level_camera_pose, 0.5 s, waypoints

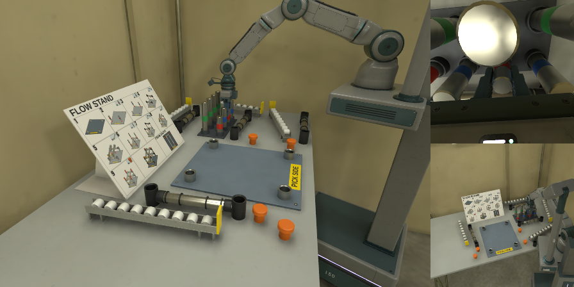R 59 411 1208, 0 100 0, 30 0 95, 27. Base. Camera 1227, 0 43 90, 100 0 0
R515603552500600500530500595027 B500500500

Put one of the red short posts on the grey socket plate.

R515596551499600500530500595000
